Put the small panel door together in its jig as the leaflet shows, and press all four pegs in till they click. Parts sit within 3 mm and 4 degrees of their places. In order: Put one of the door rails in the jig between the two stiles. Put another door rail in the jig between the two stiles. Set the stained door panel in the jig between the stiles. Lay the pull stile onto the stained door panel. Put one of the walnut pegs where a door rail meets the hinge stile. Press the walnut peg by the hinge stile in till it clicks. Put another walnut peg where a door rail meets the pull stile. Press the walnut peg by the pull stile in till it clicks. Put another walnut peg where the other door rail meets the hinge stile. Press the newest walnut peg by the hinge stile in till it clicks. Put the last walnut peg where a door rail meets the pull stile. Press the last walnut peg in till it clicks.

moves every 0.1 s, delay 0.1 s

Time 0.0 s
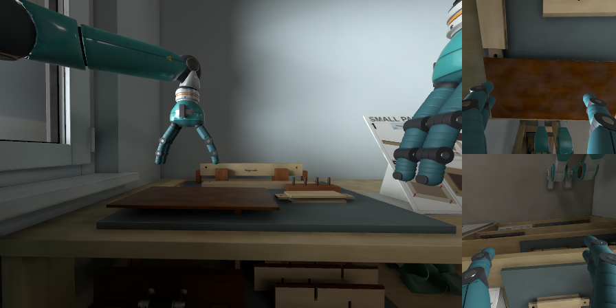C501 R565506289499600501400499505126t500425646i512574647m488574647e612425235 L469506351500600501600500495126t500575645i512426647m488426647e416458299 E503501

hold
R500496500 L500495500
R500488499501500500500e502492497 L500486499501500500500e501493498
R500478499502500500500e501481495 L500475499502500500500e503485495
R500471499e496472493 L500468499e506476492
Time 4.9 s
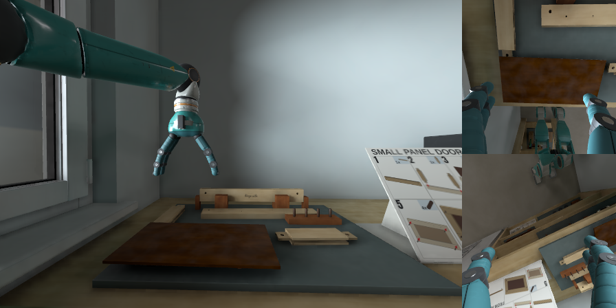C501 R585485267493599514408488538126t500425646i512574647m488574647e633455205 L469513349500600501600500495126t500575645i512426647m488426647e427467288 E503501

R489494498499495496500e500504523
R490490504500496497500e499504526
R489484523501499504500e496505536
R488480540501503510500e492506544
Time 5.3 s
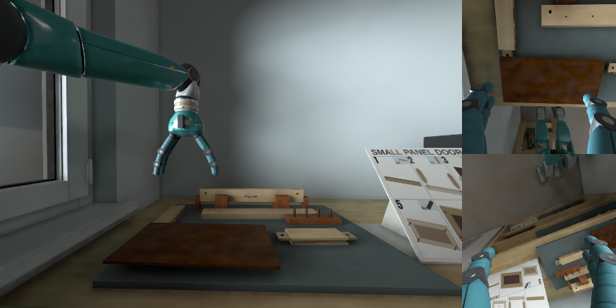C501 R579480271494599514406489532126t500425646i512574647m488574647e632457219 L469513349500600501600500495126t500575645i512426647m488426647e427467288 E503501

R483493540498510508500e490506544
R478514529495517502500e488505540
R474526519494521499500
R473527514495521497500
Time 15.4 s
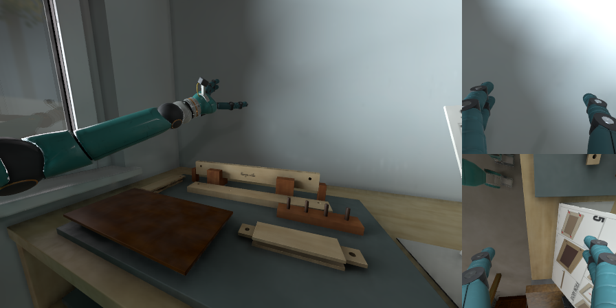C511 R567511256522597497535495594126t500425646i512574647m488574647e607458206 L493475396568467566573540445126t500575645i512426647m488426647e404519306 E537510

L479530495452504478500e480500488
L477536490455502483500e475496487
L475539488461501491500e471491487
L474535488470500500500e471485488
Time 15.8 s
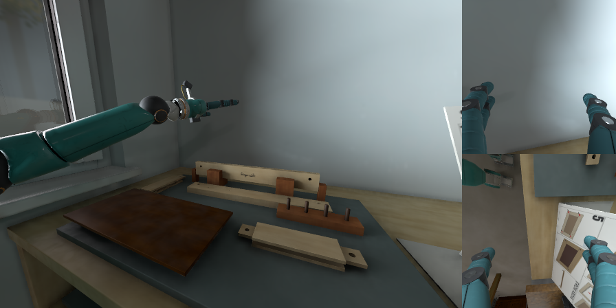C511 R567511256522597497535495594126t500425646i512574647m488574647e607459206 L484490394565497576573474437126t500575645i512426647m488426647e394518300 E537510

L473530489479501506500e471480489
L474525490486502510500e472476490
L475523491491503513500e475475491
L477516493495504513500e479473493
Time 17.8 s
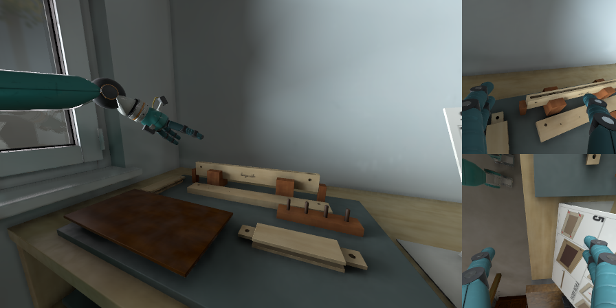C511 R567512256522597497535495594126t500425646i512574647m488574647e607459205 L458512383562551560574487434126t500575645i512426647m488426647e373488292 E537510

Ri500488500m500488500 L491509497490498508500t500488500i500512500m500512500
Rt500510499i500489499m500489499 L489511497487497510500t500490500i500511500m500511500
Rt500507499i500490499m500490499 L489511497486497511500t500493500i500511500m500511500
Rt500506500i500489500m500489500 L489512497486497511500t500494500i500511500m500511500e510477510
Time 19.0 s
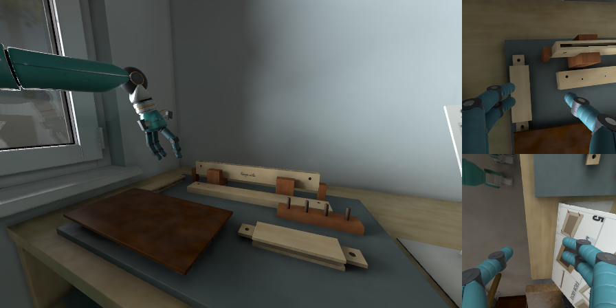C511 R567511256523597497535495594069t500455646i512542646m488542646e607458206 L442527378522595520587490452070t500545646i512458647m488458647e387480307 E537510

Rt500504500i500497500m500497500 L488513497487497511500t500497500i500501500m500501500
Rt500503500i500502500m500502500 L488513497486497511500t500489499i500506499m500506499
Ri500502500m500502500 L489514497486497512500t500501500i500495500m500495500
L490515497487497511500t500502500i500496500m500496500
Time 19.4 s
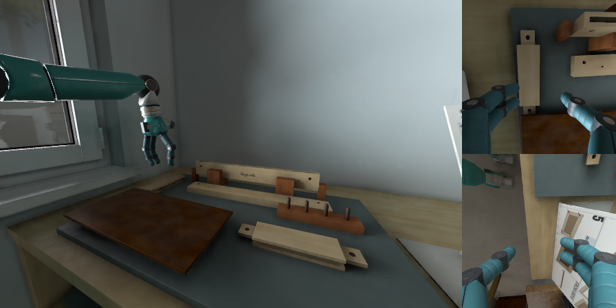C511 R567511256523597497535495594064t500458646i512539647m488539647e607458206 L437532376505600500590495457057t500538645i512464646m488464646e397484313 E537510

L492519498491498508500
L495521498494499505500
L497519499497500503500
L499514500
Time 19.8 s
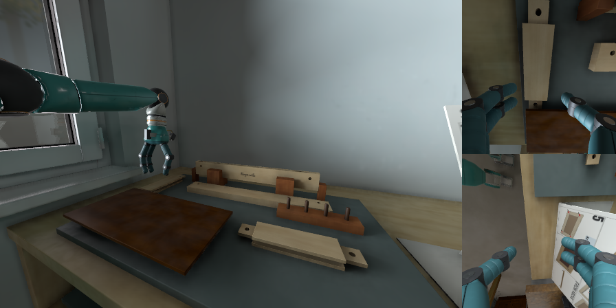C511 R567511256523597497535495594065t500458646i512541647m488541647e607458206 L433540374495599487592499460065t500542645i512460647m488460647e402488316 E537510

L500508500
hold
hold
L500506502
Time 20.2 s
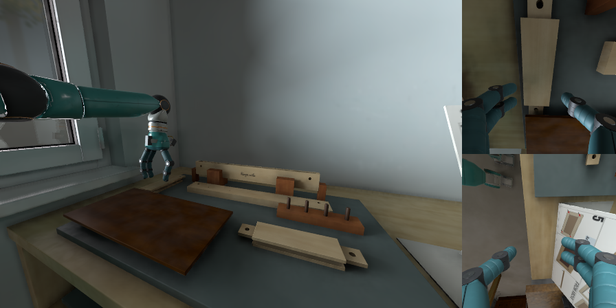C511 R567511256522597497535495594065t500458646i512541647m488541647e607458206 L433543374494599487592500460065t500542645i512460647m488460647e402489316 E537510

L500513503500499501500
L500516503
L500515502t500496500i500504500m500504500
L500512500t500493500i500505500m500505500
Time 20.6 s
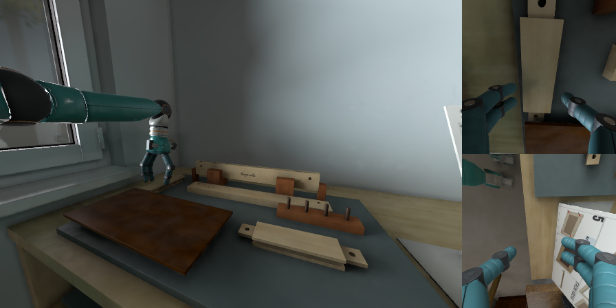C511 R567511256522597497535495594065t500458646i512541647m488541646e607458206 L433548376494599487592501460065t500542645i512460647m488460647e404492316 E537510

L500509500t500497500i500503500m500503500
Lt500492499i500507499m500507499
L500501500t500501500i500501500m500501500
Lt500496500i500504500m500504500
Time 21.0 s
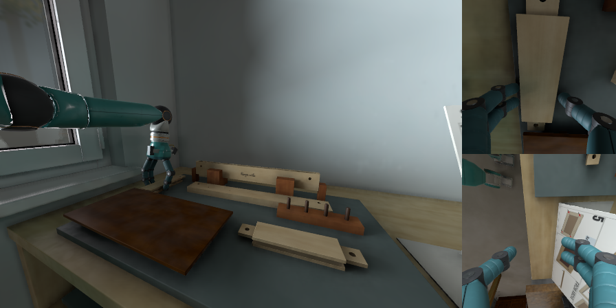C511 R567511256522597497535495594065t500458646i512541647m488541646e607458206 L433552376494599487592501460052t500535645i512465646m488465646e404493316 E537510

Lt500496500i500505500m500505500
Li500505500m500505500
Lt500495500i500505500m500505500
Lt500495499
Lt500484496i500511498m500511498
Lt500474491i500519495m500519495
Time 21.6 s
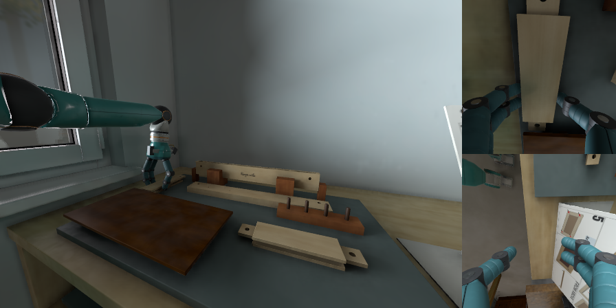C511 R567511256522597497535495594065t500458646i512541647m488541646e607458206 L433552376494599487592501460047t500532646i512468647m488469647e404493316 E537510

Lt500472490i500522494m500522494
Lt500472490i500523493m500523493
hold
hold
L501499503
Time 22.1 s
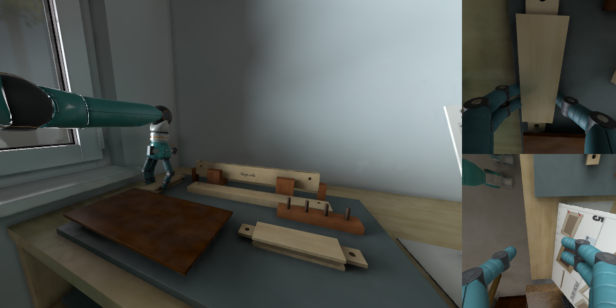C511 R567511256522597497535495594065t500458646i512541647m488541647e607458206 L433552376494599487592501460044t500530645i512469646m488469646e404493316 E537510

L503498507
L505496511501501500500
L506493512
L505483508502500499500
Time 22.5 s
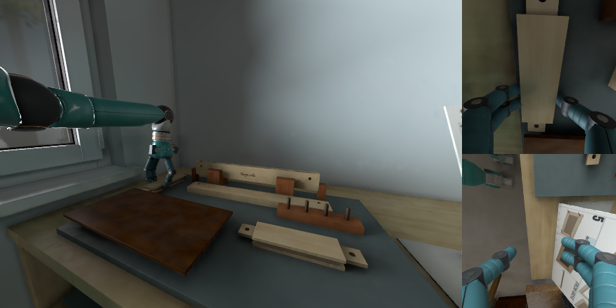C511 R567511256523597497535495594065t500458646i512541646m488541646e607458206 L435550379494599488592501460044t500530645i512469646m488469646e409492318 E537510

L505473504505500498500
L506469502508500497500
L507471501510500496500
L509476501513499494500e475486489
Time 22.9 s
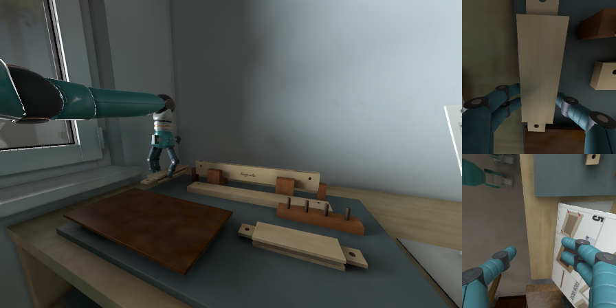C511 R567511256523597497535495594065t500458646i512541646m488541646e607458206 L437541381496600494592501460044t500530645i512469646m488469646e406489317 E537510

L512481501516499493500
L512483501517500493500
L512484500516500492500
L513483501516500492500
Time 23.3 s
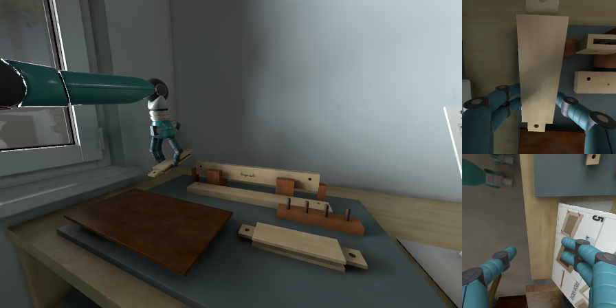C511 R567511256522597497535495594065t500458646i512541647m488541646e607459206 L443531382506598520592502461044t500530645i512469646m488469646e393483311 E537510

L513483501516500493500
L512483501517500493500
L512483501517500492500
L512484501516500492500
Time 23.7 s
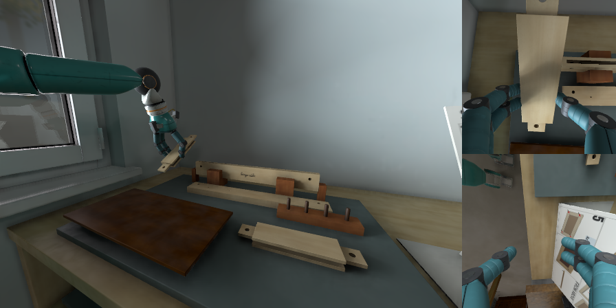C511 R567511256522597497535495594065t500458646i512541646m488541646e607459205 L448524383516588544592502462044t500530645i512469646m488469646e385477304 E537510

L512485502516500493500
L513486503517500493500
L514488503517500492500
L513490503516500492500e494496494
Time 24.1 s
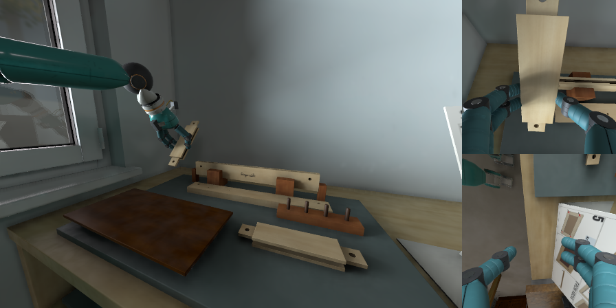C511 R567511256522597497535495594065t500458646i512541647m488541647e607459205 L454517385525573564593502462044t500530645i512469646m488469646e381474300 E537510

L513491503516500493500e495505496
L514493504517500493500e496517498
L515494505517500493500e498533500
L515496505517500493500e501549500
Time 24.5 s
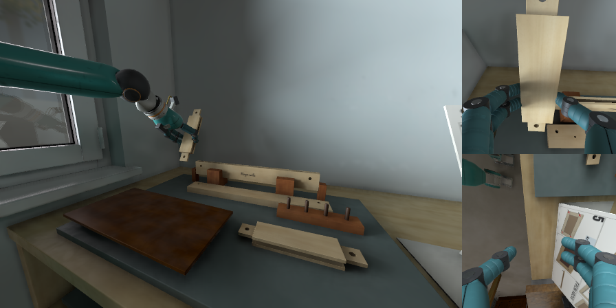C511 R567511256523597497534495594065t500458646i512541647m488541646e607458206 L460513387531552580593502462044t500530645i512469646m488469646e379480299 E537510

L514496506517500492500e505559498
L514493506517500492500e510562495
L514498505516500493500e515562493
L511501504514499495500e516553492
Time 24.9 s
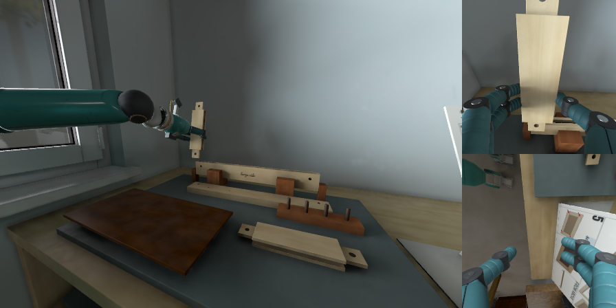C511 R567511256522597497535495594065t500458646i512541647m488541646e607459205 L466511389536530588593500462044t500530645i512469646m488469646e381500299 E537510

L507508503510499497500e515543491
L504509502505500498500e510529492
L501507500502500499500e506517494
L500506499e503509496
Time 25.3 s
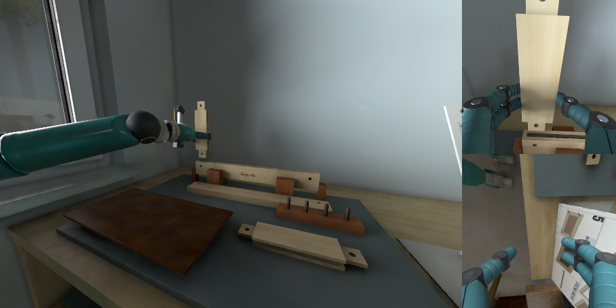C511 R567511256523597497534495594065t500458646i512541647m488541646e607458206 L469512391536515592593501463044t500530645i512469646m488469646e388519295 E537510

L500501500e501503499
hold
hold
hold
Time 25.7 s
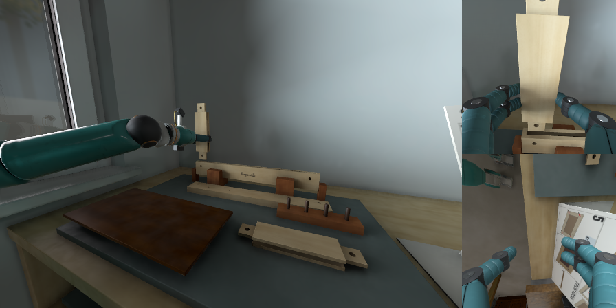C511 R567511256522597497535495594065t500458646i512541647m488541646e607458206 L469513391536515592593501463044t500530645i512469646m488469646e388520294 E537510

L499501499
L498503498501499500500e503511494
L498503498e505515493
L499502499e505511495
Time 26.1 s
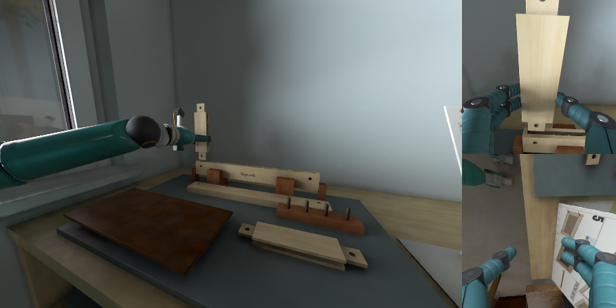C511 R567511256523597497535495594065t500458646i512541646m488541646e607458206 L469514390536514592593501464044t500530645i512469646m488469646e389523293 E537510

L500502500
L500502500
L500504500
L500504500
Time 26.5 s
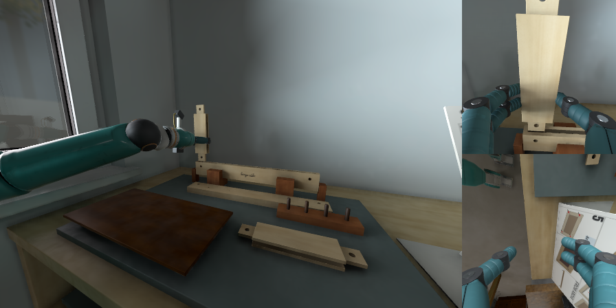C511 R567511256522597497535495594065t500458646i512541647m488541646e607459206 L469515390535514593593501464044t500530645i512469646m488469646e390525292 E537510

L500505500
L500506500
L500505500
L500505500
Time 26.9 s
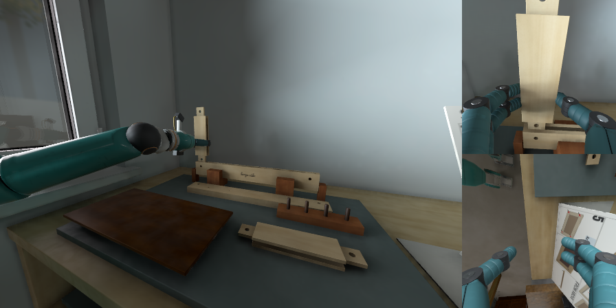C511 R567511256522597497535495594065t500458646i512541646m488541646e607459206 L469518390535514593593501464044t500530645i512469646m488469646e390527291 E537510

L500505500
L500505500
L500505500
L500506500
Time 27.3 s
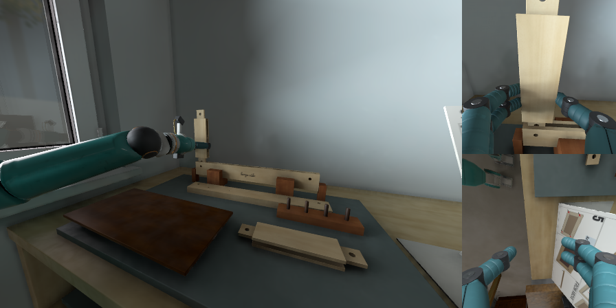C511 R567511256522597497535495594065t500458646i512541647m488541646e607459206 L469520390535514593593501464044t500530645i512469646m488469646e391528290 E537510

L500506500
L500505499
L500505499
L500505500
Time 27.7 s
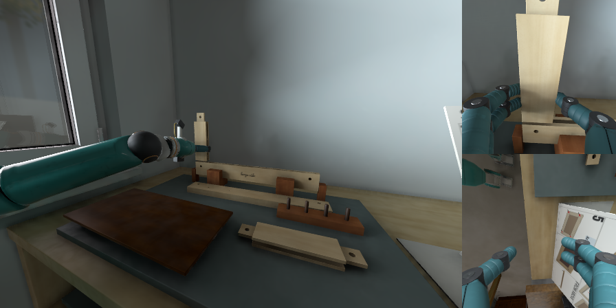C511 R567511256522597497535495594065t500458646i512541646m488541646e607459206 L469522390535514593593501464044t500530645i512469646m488469646e391530289 E537510

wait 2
L500501500t500479494i500518495m500518495
Lt500493499i500506499m500506499
Lt500501500i500499500m500499500
Lt500502500i500498500m500498500
Lt500503500i500497500m500497500
Lt500504500i500496500m500496500
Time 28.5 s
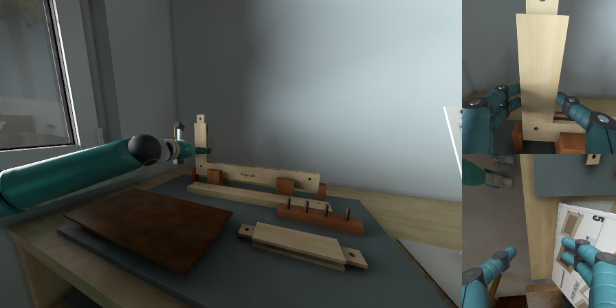C511 R567511256522597497535495594065t500458646i512541646m488541646e607459206 L469524390535514593593501464048t500533645i512467647m488467647e392531289 E537510

Lt500509500i500491500m500491500
Li500493500m500493500
hold
hold
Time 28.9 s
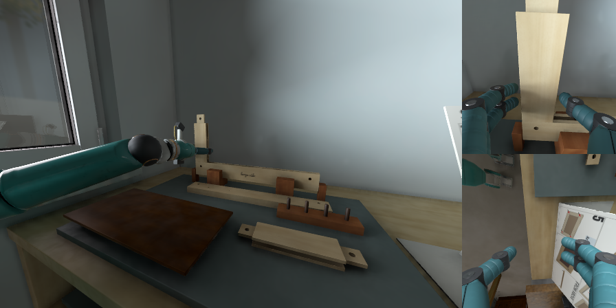C511 R567511256522597497535495594065t500458646i512541646m488541646e607459206 L469524390535514593593501464063t500541645i512460647m488460647e392531288 E537510

R499501502 L499499498
R493505510e494493510 L495497489
R486510519499500500500e488492521 L490493480t500495500i500504500m500504500e483493490
R478514530 L483480479497502502500i500505500m500505500e470473495
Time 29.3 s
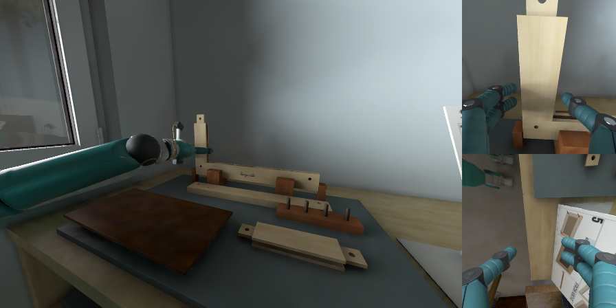C511 R565512258522597497535495594065t500458646i512541647m488541646e606457207 L468523388535514593593501464065t500542645i512459647m488459646e390531287 E537510

R473518538499500501500 L479466483494505504500t500495500i500505500m500505500e461449503
R471520542 L479458490492507506500t500495500i500505500m500505500e460427508
R473521542499499500500 L480455497491508507500t500495500i500505500m500505500
R474519542500499500500 L480451502490508507500t500495500i500505500m500505500
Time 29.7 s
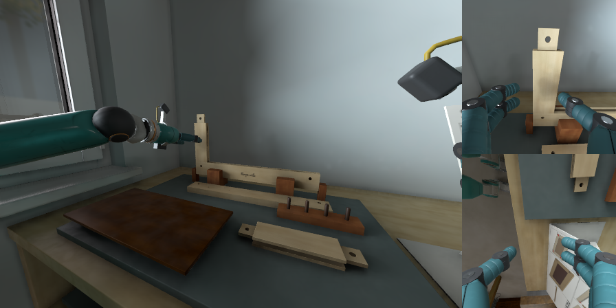C511 R555519273522597494535498594065t500458646i512541647m488541647e596460224 L460511381540522589591503459055t500537645i512464647m488464647e376511287 E537510

R476520542 L481454504489508507500t500495500i500505500m500505500
R479519541500500501500 L485455507490508507500t500495500i500505500m500505500
R481518539499500500500 L487458511490508507500t500496500i500505500m500505500e504460503
R483518537 L487460515490509506500t500496500i500505500m500505500e510474509
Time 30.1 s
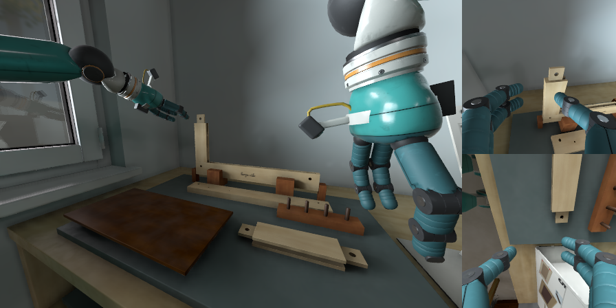C511 R543529293521597493535499594065t500458646i512541647m488541646e577468242 L451489383547542578584506446042t500530645i512470647m488471647e370474288 E537510

R483519538500499500500 L487460518490509507500t500496500i500505500m500505500e516469513
R486522531 L489465518490509507500t500496500i500505500m500505500
R491521520 L492471515492507505500t500496500i500505500m500505500
R496519511501500501500 L495481510495504503500t500496500i500505500m500505500
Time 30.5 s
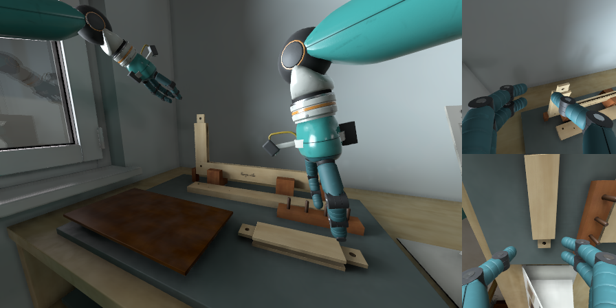C511 R536537307522597491534501594065t500458646i512541647m488541647e563474250 L446473390552557564576505435032t500525645i512476647m488476647e377459293 E537510

R498517504 L498492504498502502500t500496500i500505500m500505500
R499512501 Lt500496500i500505500m500505500
Lt500496500i500505500m500505500
Lt500496500i500505500m500505500
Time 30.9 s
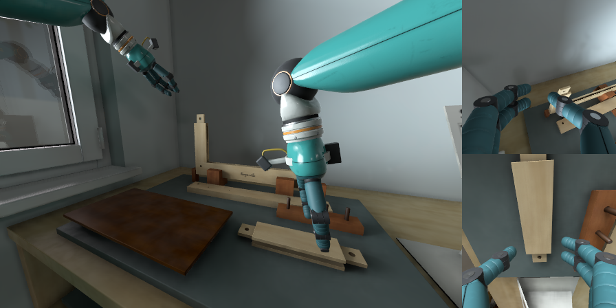C511 R535544309521597492534500594065t500458646i512541647m488541646e562477250 L445470391552560561574505432021t500520645i512482647m488482647e379456293 E537510

Lt500496500i500505500m500505500
L500500500t500496500i500505500m500505500
Lt500496500i500505500m500505500
Lt500496500i500505500m500505500
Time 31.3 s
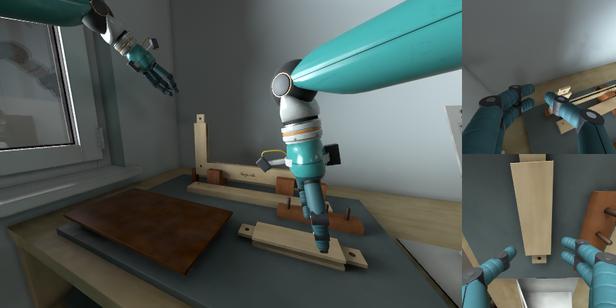C511 R535544309521597492534500594065t500458646i512541647m488541646e562477250 L445470391552560561574505433012t500516645i512487647m488487647e379456293 E537510

Lt500496500i500505500m500505500
Lt500496500i500505500m500505500
Lt500496500i500505500m500505500
R500502500 Lt500496501
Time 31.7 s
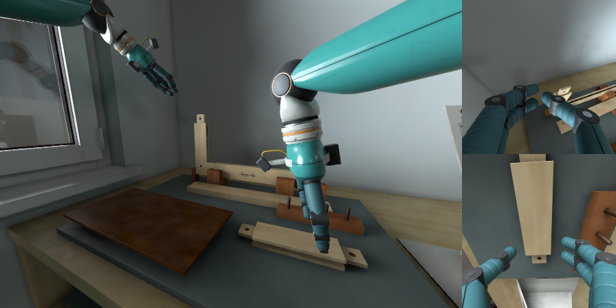C511 R535544309521597492534500594065t500458646i512541647m488541646e562477250 L445470391552560561574505433002t500512645i512492647m488492647e379456293 E537510

R499508499 Lt500496501
R498513498500500501500 Lt500497500
R498515499 Lt500492496i500507497m500506497
R499514500501500501500t500504500i500496500m500496500e500505499 Lt500487493i500511495m500511495
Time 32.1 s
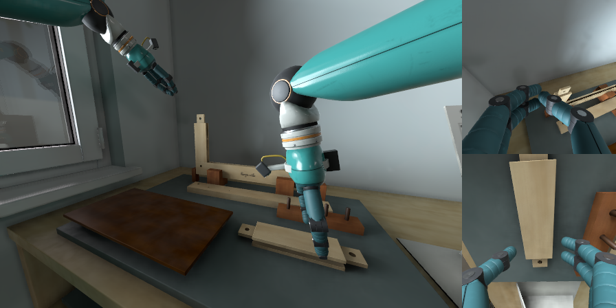C511 R535547308520598492534500594065t500458646i512541647m488541646e562479250 L445470391552560561574505433000t500507646i512495647m488496647e379456293 E537510

R499512500t500506500e500503499 Lt500480488i500517491m500517491
R500507499t500501500i500499500m500499500 Lt500485492i500512494m500512494
R500504499t500505500i500496500m500496500 Lt500492496i500506497m500506497
Rt500501500i500499500m500499500 Lt500499500i500501500m500501500
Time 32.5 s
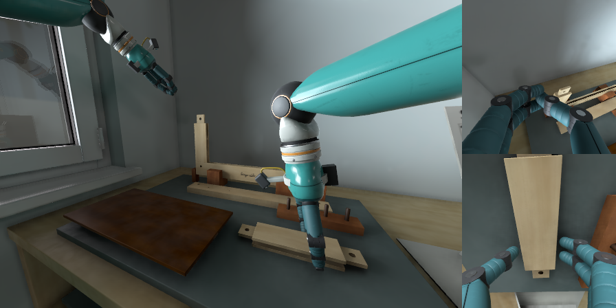C511 R535552308520598493534500594059t500462646i512538647m488538647e562481250 L445470391552560561574505433000t500504644i512499645m488499645e379455293 E537510

Rt500501500 Lt500502500i500499500m500499500
R500500500t500505500i500495500m500495500 Li500499500m500499500
hold
Rt500505500i500495500m500495500
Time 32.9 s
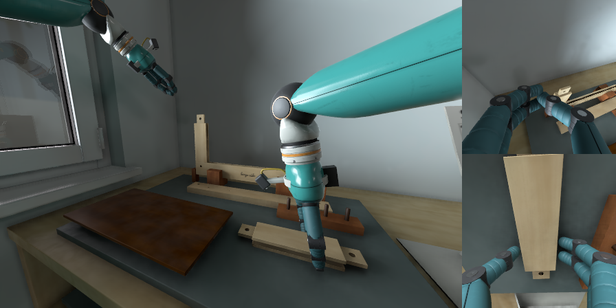C511 R535552308520598493534500594055t500464646i512536647m488536647e562481250 L445470391552560561574505433000t500506644i512497646m488497646e379455293 E537510

Rt500505500i500495500m500495500 Lt500499500
Rt500501500i500499500m500495500
Rt500508498i500494499m500494499 Lm500501500
Rt500519494i500486497m500487497 Li500501500
Rt500529489i500479494m500479494
Ri500478494m500479494 Lt500499500
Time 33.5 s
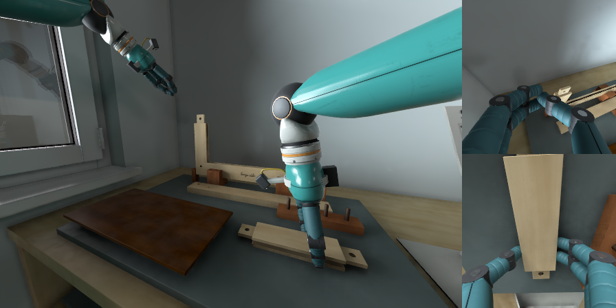C511 R535552308520598493534500594044t500469645i512531647m488531647e562481250 L445470391552560561574505433000t500506644i512497646m488497646e379455293 E537510

Rt500528490i500477494m500477494
Rm500477493
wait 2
R501492502501501501500
R502484503503502501500
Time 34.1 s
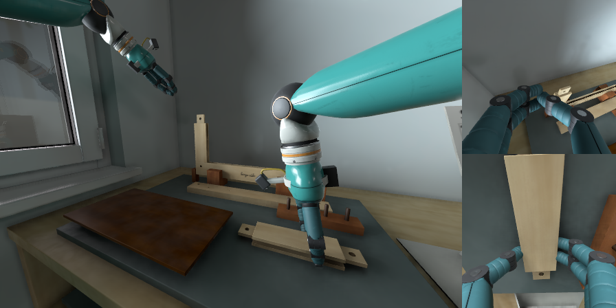C511 R535551309519598493534500594043t500470645i512531647m488531646e562481250 L445470391552560561574505433000t500506645i512497646m488497646e379455293 E537510

R503476505505504502500
R504472506508506503500
R505474509511509504500
R506481510513511505500
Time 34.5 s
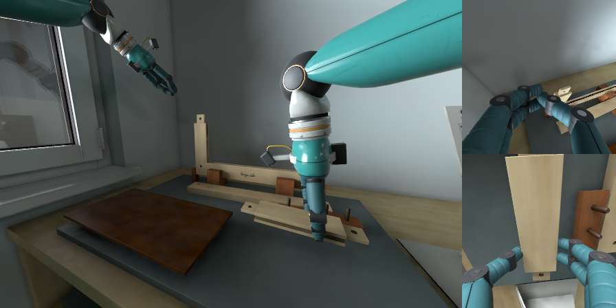C511 R536540312515599503543490590043t500470645i512531647m488531646e568475247 L445470391552560561574505433000t500506645i512497646m488497646e379456293 E537510

R507485510513511506500
R507486510514511506500
R507486510514511506500e519494489
R506486510514511506500
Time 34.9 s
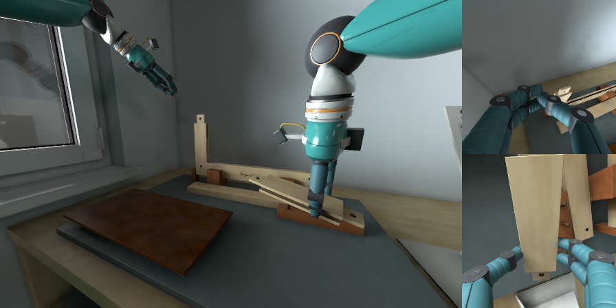C511 R539534316508597522559478578043t500470645i512531647m488531646e577473243 L445470391552560561574505433000t500506645i512497646m488497646e379456293 E537510

R506485510514511506500
R506486510514511506500
R506487510514511506500
R506487510514511506500
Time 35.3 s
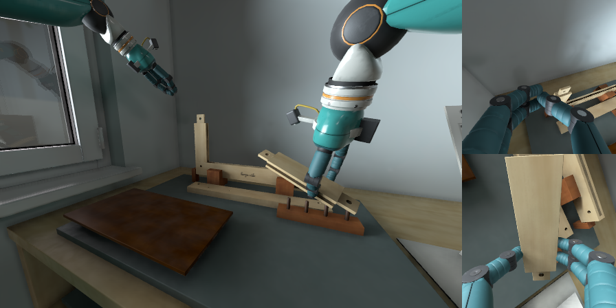C511 R542528321505591540573469561043t500470645i512531647m488531646e584473238 L445470391552560561574505433000t500506645i512497646m488497646e379456293 E537510

R506486511514511505500
R506486511514511505500
R506487511514511506500
R506488511514510506500
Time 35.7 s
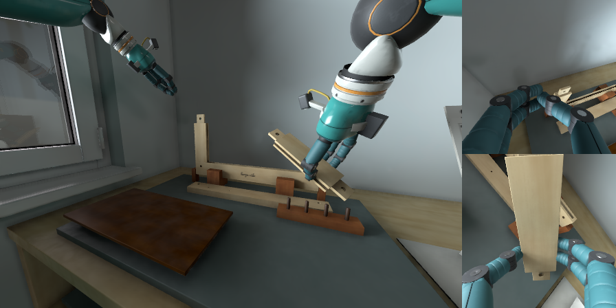C511 R544521327506582557584465541043t500470645i512531647m488531646e588474235 L445470391552560561574505433000t500506645i512497646m488497646e379456293 E537510

R507489512514511505500e505503495
R507491513514511505500
R506492514514511506500
R507494514514511506500
